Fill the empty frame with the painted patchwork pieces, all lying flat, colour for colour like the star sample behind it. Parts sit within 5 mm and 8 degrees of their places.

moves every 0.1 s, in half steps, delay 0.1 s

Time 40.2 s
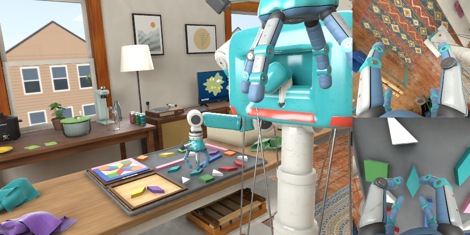C510 R517608535499600500504500600045t500471623i529500623m500529623r471500623e583560531 L538507329500600499440501580126t500573623i573500623m500427623r427500623e598476330

hold
R496510499499502498500
R492514500499504498500
R492516500500504500500
R491518499500504500500
R495522497
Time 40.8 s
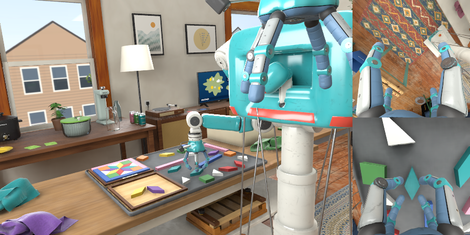C510 R516610536500600500507500600045t500471623i529500623m500529623r471500623e582560531 L538507329500600499440501580126t500573623i573500623m500427623r427500623e598476330

R497524499
R497522499
R497516499
hold
hold
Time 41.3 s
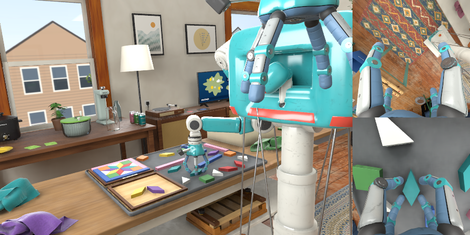C510 R516614536500600500508500600045t500471623i529500623m500529623r471500623e582561530 L538507329500600499440501580126t500573623i573500623m500427623r427500623e598476330

R497506497
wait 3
R499504498499498498500t500505500i496500500m500495500r505500500
R499506498
R499506498500498500500t500505500m500495500r505500500
Rt500505500i496500500m500494500r505500500
Rt500505500i496500500m500494500r505500500
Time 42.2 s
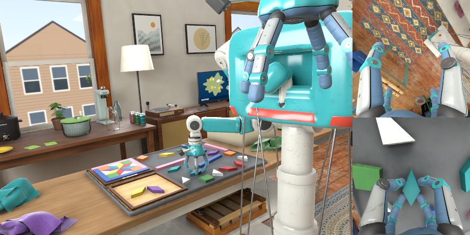C510 R516614536500600500507500600036t500476623i526500623m500524623r475500623e582561530 L538507329500600499440501580126t500573623i573500623m500427623r427500623e598476330

R497504497t500501500m500499500r502500500
R497498497t500503499i497500499m500495498r504500499
R497492497t500506497i492500497m500489495r509500496
R497480499t500510496i487500495m500484493r514500494
R495472497499498498500t500510496r514500494
R487476493499490498500i488500495
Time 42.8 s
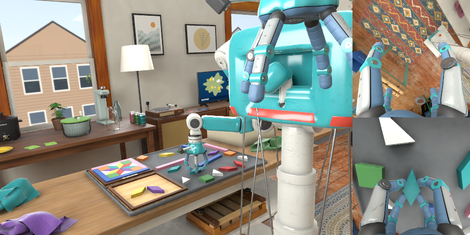C510 R516611536500600500507500600032t500477623i524500623m500523623r478500623e582560530 L538507329500600499440501580126t500573623i573500623m500427623r427500623e598476330

R475482487499480498500m500486494
R458486480500466500500
R440486470500452500500
R429494466499442498500
R421502462499436498500
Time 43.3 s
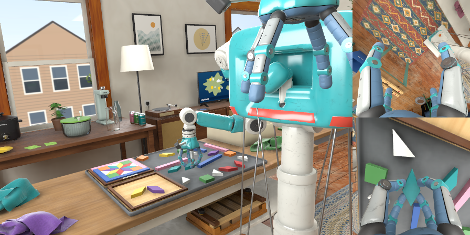C510 R508604532500600501482499598031t500478623i523500623m500522623r478500623e572563537 L538507329500600499440501580126t500573623i573500623m500427623r427500623e598476330

R419504460498434501500
R420506460498432501500e455488556
R420506460500432500500
R419506460500432500500
R417504461497432499500
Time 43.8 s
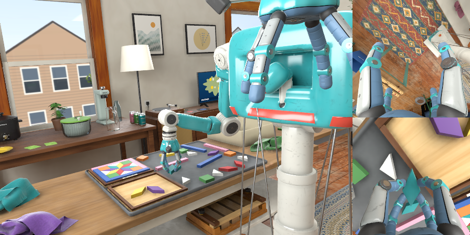C510 R487604522500600501428499569031t500478623i523500623m500522623r478500623e545565545 L538507329500600499439501580126t500573623i573500623m500427623r427500623e598476330

R419504460497434499500
R419506460500434500500
R419508462500434500500
R424512465498438501500
R434516468498446501500
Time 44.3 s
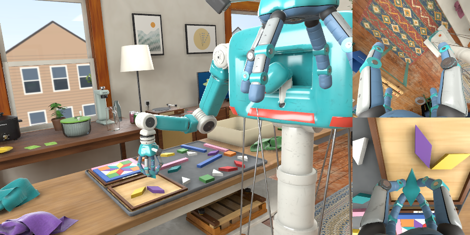C510 R465604512500600500401500513031t500478623i523500623m500522623r478500623e519560546 L538507329500600499439501580126t500573623i573500623m500427623r427500623e598476330

R451518478500460500500
R466518484500474500500
R481518491
R491516497
R495514497
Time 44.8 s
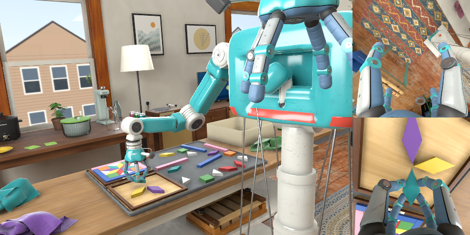C510 R454607507500600500402500481031t500478623i523500623m500522623r478500623e507557542 L538507329500600499439501580126t500573623i573500623m500427623r427500623e598476330

R495510497500500500500
R496508499
hold
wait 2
R493512498500498500500
R492516496499496498500
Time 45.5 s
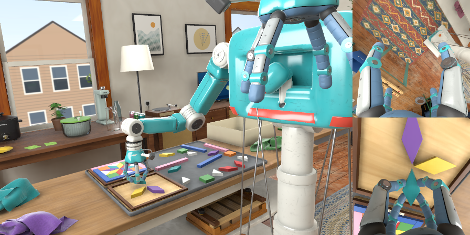C510 R454607507500600500402500481031t500478623i523500623m500522623r478500623e508557542 L538507329500600499440501580126t500573623i573500623m500427623r427500623e598476330

R492518496499496498500
R492518496
R495520497499498498500
R495522497
R495520497500500500500
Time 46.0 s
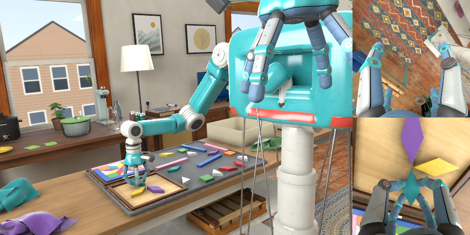C510 R454610507501600500402501478031t500478623i523500623m500522623r478500623e507557541 L538507329500600499440501580126t500573623i573500623m500427623r427500623e598476330

hold
R496510499
hold
hold
hold
R495510497t500505498i494500498m500493498r507500498
